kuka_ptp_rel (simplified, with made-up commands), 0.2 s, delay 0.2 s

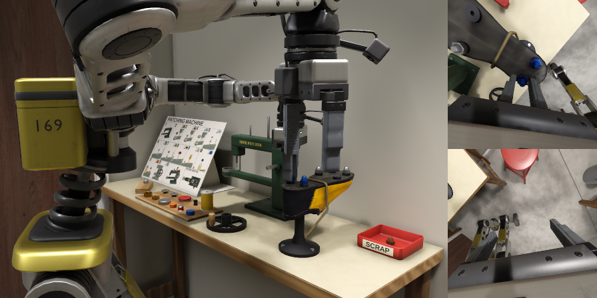R joints 6 106 14 123 -65 97 -144, 302 -354 327, 0 0 -100, 0 -100 0, 110. L joints 87 25 -86 94 -93 92 -154, 451 67 192, 0 0 -100, -68 -73 0, 27. Torso joints 389. Base. Camera 69 -850 426, 22 96 -17, 97 -23 -1

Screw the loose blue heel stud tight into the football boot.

L: PTP_REL {A1 -0.34, A2 -0.02, A3 0.43, A4 0.02, A5 -0.35, A6 0.35, A7 23.31}
